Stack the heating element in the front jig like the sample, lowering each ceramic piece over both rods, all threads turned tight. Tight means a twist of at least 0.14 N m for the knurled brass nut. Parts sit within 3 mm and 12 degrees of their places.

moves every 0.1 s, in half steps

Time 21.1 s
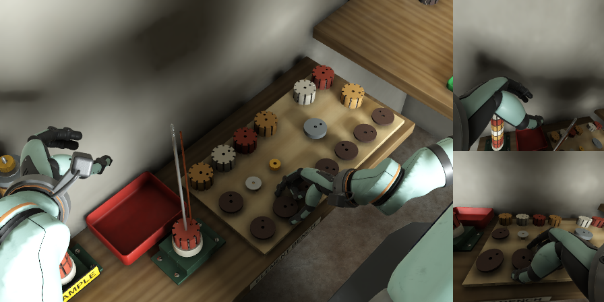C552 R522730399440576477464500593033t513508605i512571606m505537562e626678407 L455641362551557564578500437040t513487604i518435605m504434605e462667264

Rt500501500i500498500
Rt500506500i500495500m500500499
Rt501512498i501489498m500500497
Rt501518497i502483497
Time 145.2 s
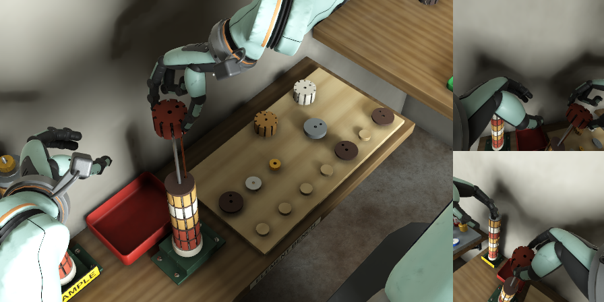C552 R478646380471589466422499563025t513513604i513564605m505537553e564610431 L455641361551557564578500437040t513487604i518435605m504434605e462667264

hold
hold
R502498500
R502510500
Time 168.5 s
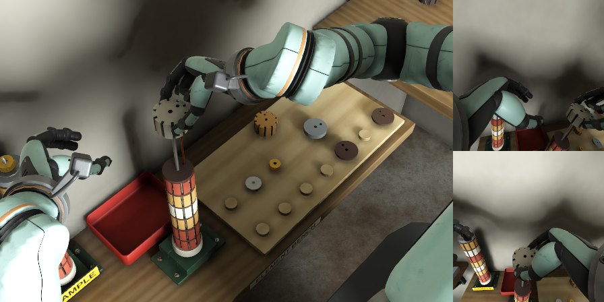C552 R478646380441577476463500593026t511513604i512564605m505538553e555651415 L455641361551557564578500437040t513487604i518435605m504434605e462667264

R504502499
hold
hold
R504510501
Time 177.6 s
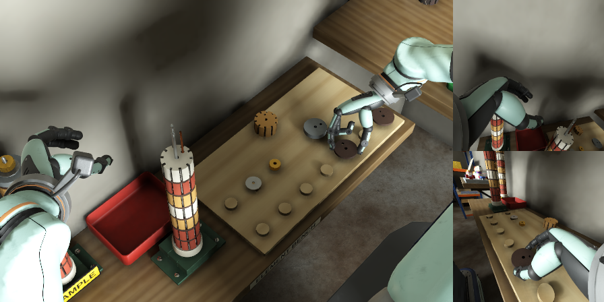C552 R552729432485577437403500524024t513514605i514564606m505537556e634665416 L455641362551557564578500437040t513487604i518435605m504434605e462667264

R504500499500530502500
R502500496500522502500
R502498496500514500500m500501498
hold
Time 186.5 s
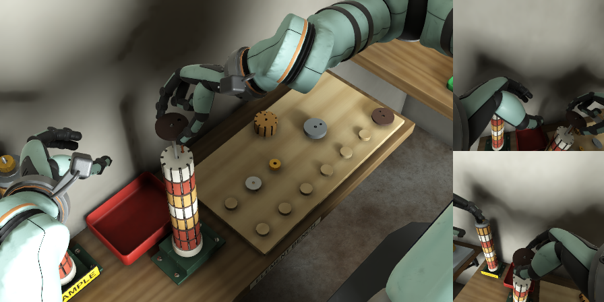C552 R478651380450579463440500580024t513514605i513565605m505537553e564642427 L455641361551557564578500437040t513487604i518435605m504434605e462667264

R504510501
R502524498
R502530498
R504534501
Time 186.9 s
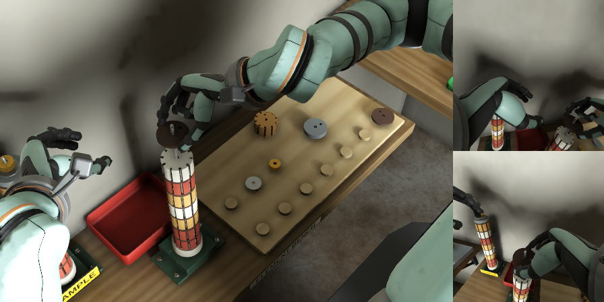C552 R478655380450579463440500580024t513514605i513565605m505537553e566645426 L455641361551557564578500437040t513487604i518435605m504434605e462667264

R504544501
R502548498
R502538498t503517497
R504522501
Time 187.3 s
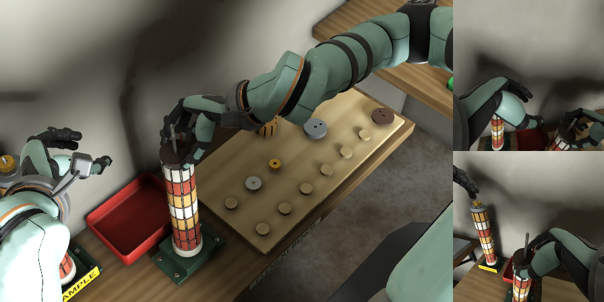C552 R478666380450579463440500580024t514514605i513565605m505537553e568651424 L455641361551557564578500437040t513487604i518435605m504434605e462667264

R504508501502500500500
hold
Rt499515497i500485497
Rt499517497i501484497
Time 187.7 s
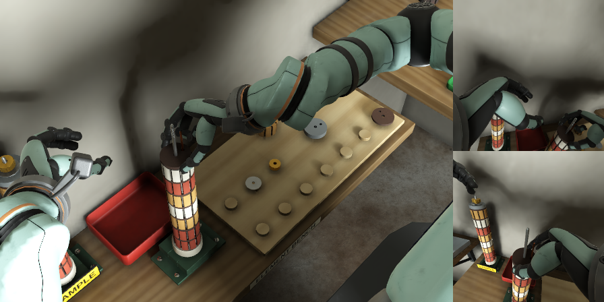C552 R479667380450579464440499580024t516515605i513565605m505537553e569652424 L455641361551557564578500437040t513487604i518435605m504434605e462667264

Rt499513498i500487498
R502500498t500504500i501496500
Rt501500500i501501500
Rt500499500i501501500
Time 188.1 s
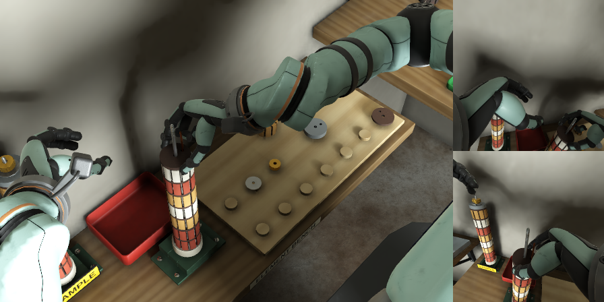C552 R478667380450579464440499580025t516514605i513566606m505537553e569652424 L455641361551557564578500437040t513487604i518435605m504434605e462667264

R506498503t500498500i500502500
R521498513t500497500i500502500
R537498527t499493500i500505500m500500501
R551506545500496500500t498494500i500505500m500499505e566490535
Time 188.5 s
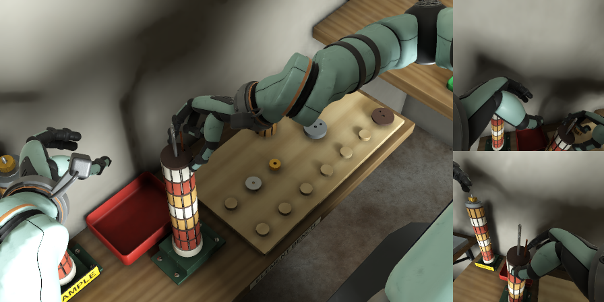C552 R481668382450579464440499580029t516511605i513568606m505537553e574652426 L455641361551557564578500437040t513487604i518435605m504434605e462667264

R557518560502490498500t498496500i500503500m500498506
R550536569504482499500t498499500m500499506
R537550573504478497500m500500505
R530558577504476497500
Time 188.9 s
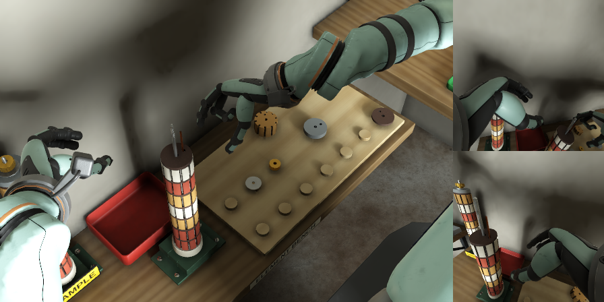C552 R493676397456581460431498572035t514507605i513572606m505536560e593650434 L455641361551557564578500437040t513487604i518435605m504434605e462667264

R531560575504474497500m500501502
R531560575506472497500
R529558574506472497500
R529556574504474497500
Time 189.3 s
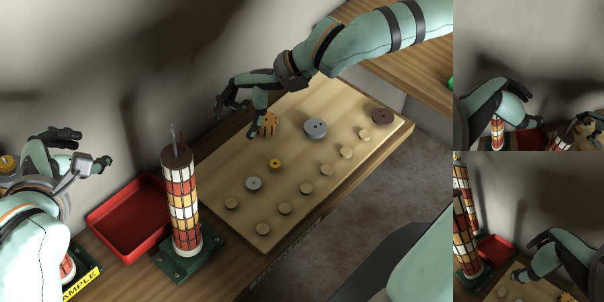C552 R499688412466583456419498558035t513507605i513572606m505537562e605644436 L455641361551557564578500437040t513487604i518435605m504434605e462667264

R529556572504474497500
R531558575506474497500
R528556576508476497500
R528556576508476497500
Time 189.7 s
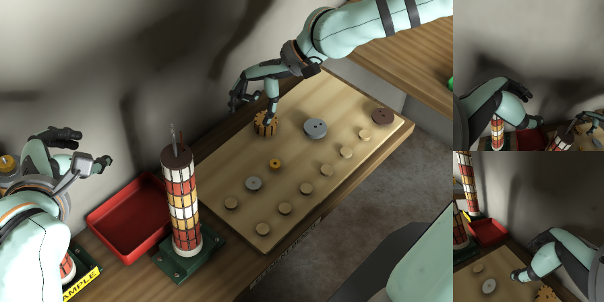C552 R505702429477586454409498542035t513507605i513572606m505537562e605638438 L455641362551557564578500437040t513487604i518435605m504434605e462667264

R529556572506472497500
R529556568506472497500
R528552562506476497500
R520538545504484499500
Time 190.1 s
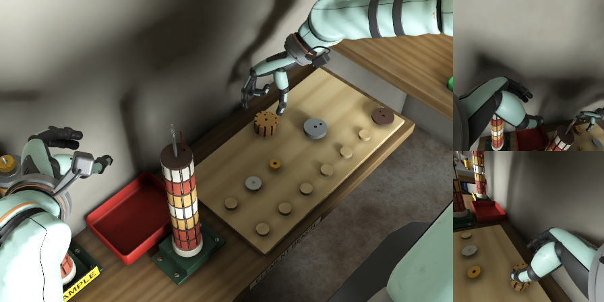C552 R513717447490588454402500520035t513507605i513572606m505537562e600651433 L455641362551557564578500437040t513487604i518435605m504434605e462667264

R513524528504490499500
R506510513
hold
hold
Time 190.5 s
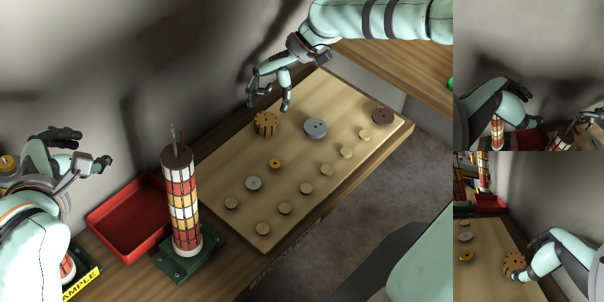C552 R514720451492589455401500516035t513507605i513572606m505537562e597654432 L455641362551557564578500437040t513487604i518435605m504434605e462667264

hold
hold
hold
R500496500
hold
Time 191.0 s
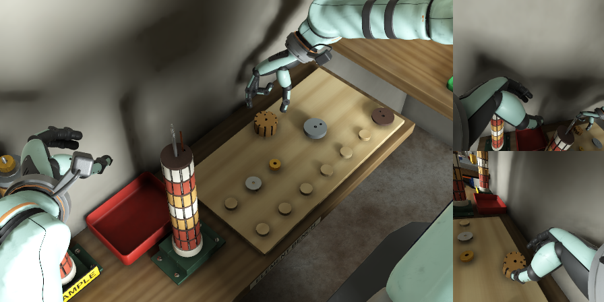C552 R514720451493589455401500516035t513507605i513572606m505537562e597654432 L455641362551557564578500437040t513487604i518435605m504434605e462667264

R500496498
hold
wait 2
Re496524485
R500496498500498500500e495542475
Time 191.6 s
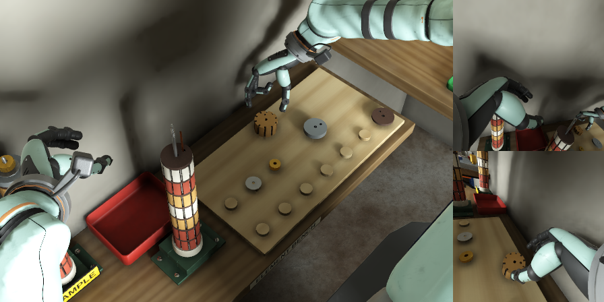C552 R514720451493589455401500516035t513507605i513572606m505537562e597656431 L455641362551557564578500437040t513487604i518435605m504434605e462667264

Re493544473
Re489540472
Re486538470
Re482538467
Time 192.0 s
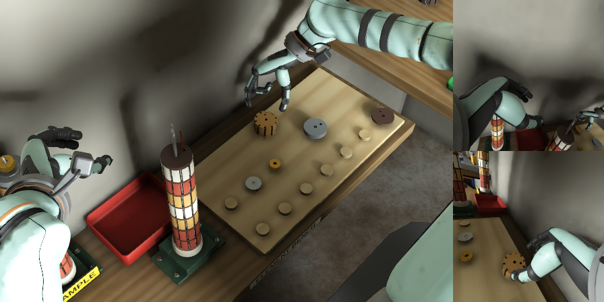C552 R514720451493589455401500515035t513507605i513572606m505537562e595665425 L455641362551557564578500437040t513487604i518435605m504434605e462667264

Re478536467
Re472532466
Re472524470
R502498498
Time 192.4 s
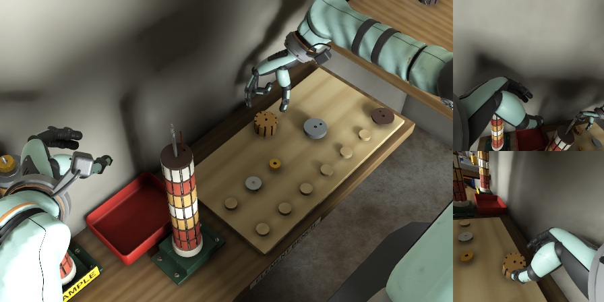C552 R514720451493589455401500515035t513507605i513572606m505537562e590672417 L455641362551557564578500437040t513487604i518435605m504434605e462667264

hold
hold
R500498498
R500512488
R501526478
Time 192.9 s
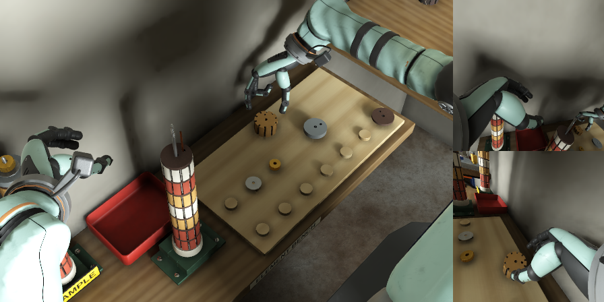C552 R514721451493589455401500515035t513507605i513572606m505537562e590673416 L455641362551557564578500437040t513487604i518435605m504434605e462667264

R500530484
R501526492
R502514496
hold
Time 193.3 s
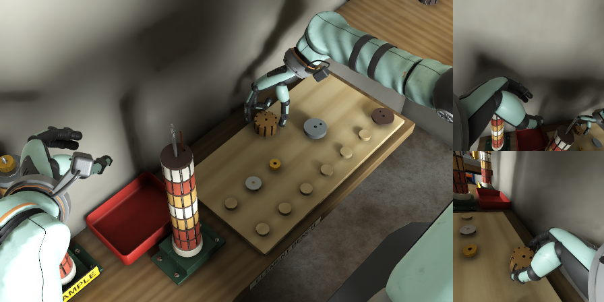C552 R514728448493589455401500515035t513507605i513572606m505537562e589675415 L455641362551557564578500437040t513487604i518435605m504434605e462667264

hold
hold
Rt499503500i499495500
Rt499509500i499489500
hold
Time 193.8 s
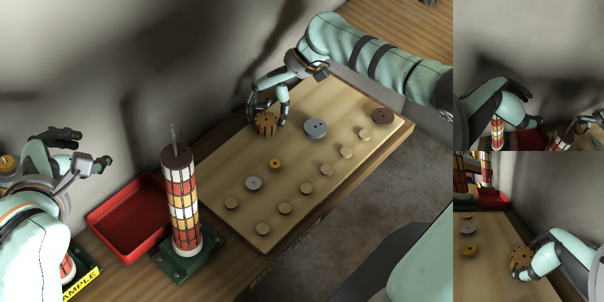C552 R514728448493589455401500515028t513511605i512566606m505537562e589675415 L455641362551557564578500437040t513487604i518435605m504434605e462667264

Rt500508500i500495500
Rt500501499i501496499
Rt501507499i502489498m500500498
Rt501513498i502483497m500500497
Rt501516498
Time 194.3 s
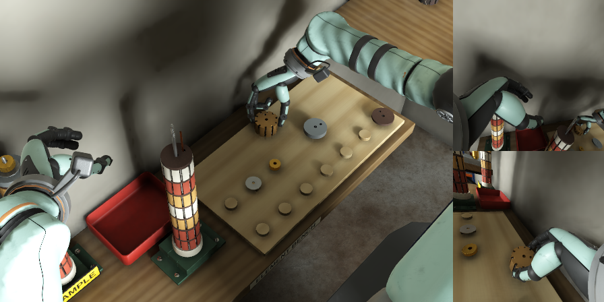C552 R514728448493589455401500515027t513511605i513563605m505537560e589675415 L455641362551557564578500437040t513487604i518435605m504434605e462667264

R500482498t501518497i501483497m500500497
R500458498
R497432490500502500500i502483496m500500497
R487410472
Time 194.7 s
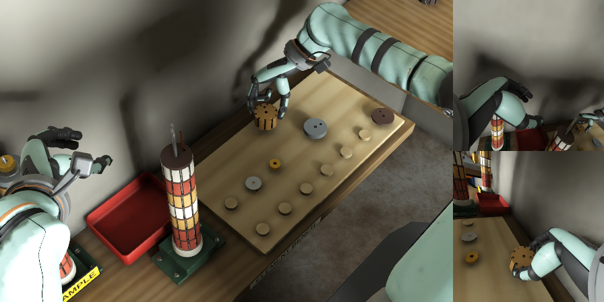C552 R513720447493589455401500516026t513511605i512563606m505537557e592675415 L455641362551557564578500437040t513487604i518435605m504434605e462667264

R480402455500504502500
R473406444500506502500m500500498e510502497
R471410440498504500500
R471410440498504500500
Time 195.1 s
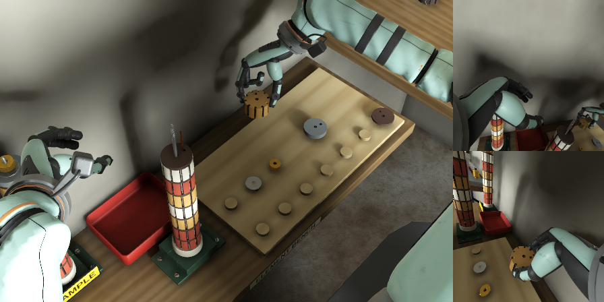C552 R508699436491589456402500519026t513511605i512563605m505537555e596675416 L455641361551557564578500437040t513487604i518435605m504434605e462667264

R469410440498506500500m500501498
R469410440498508502500
R473414442500514502500e478486511
R473414442500524500500e475486509
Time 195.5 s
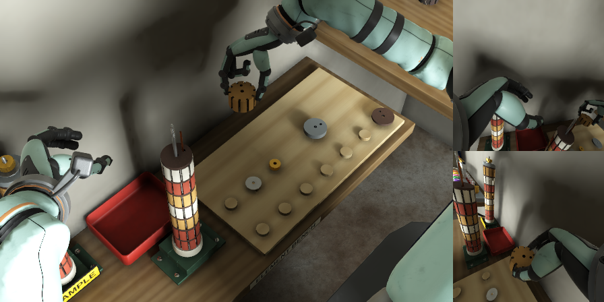C552 R501683425489589456403500525026t513511605i512563605m505538553e594671419 L455641362551557564578500437040t513487604i518435605m504434605e462667264

R477420445498532500500e475484509
R482432453498534502500
R483438458498536502500
R483440459498538502500
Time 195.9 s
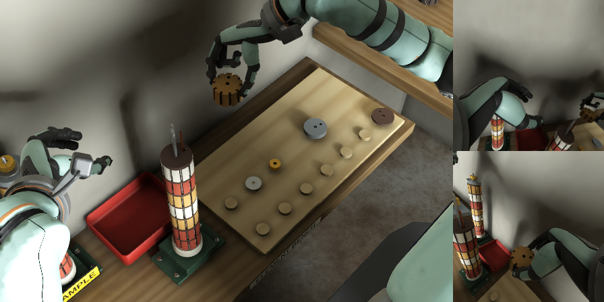C552 R495665412477589461414499551026t513511605i512563605m505538553e588667421 L455641361551557564578500437040t513487604i518435605m504434605e462667264

R483442459498536500500
R483440459498536500500
R483440459498536500500e437462504
R483440458498536500500e429456501
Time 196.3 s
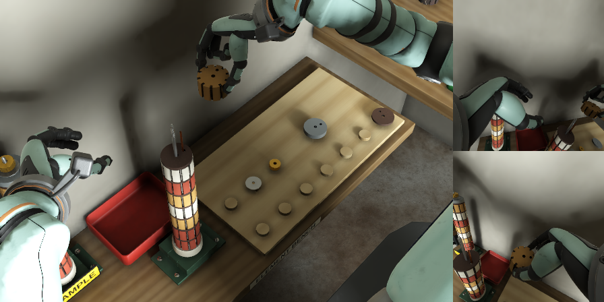C552 R491654405468589468429500570026t513511605i512563605m505538553e576660423 L455641362551557564578500437040t513487604i518435605m504434605e462667264

R482440453500538500500
R477440447500538502500
R470454434498530502500e426412494
R462478418498518500500e429418485
